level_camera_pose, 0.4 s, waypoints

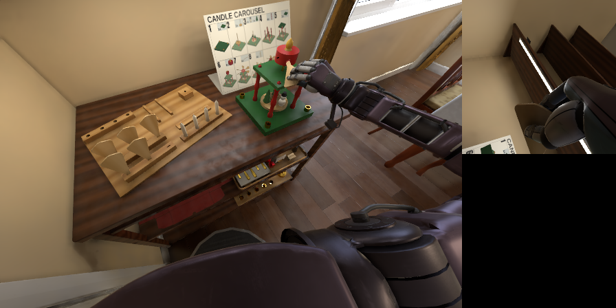R 176 259 429, -58 32 75, -63 -76 -16, 0, tips 13 32 104, 18 44 105, 4 43 105, -10 40 102, -24 40 92. Base. Camera 483, 0 84 54, 100 0 0
R544565357442532575437424484000t500500500i500500500m500500500r500500500l500500500 B500500500

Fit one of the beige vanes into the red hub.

R545565360444534576436425486000t500506498i499495499m500499500r500498499
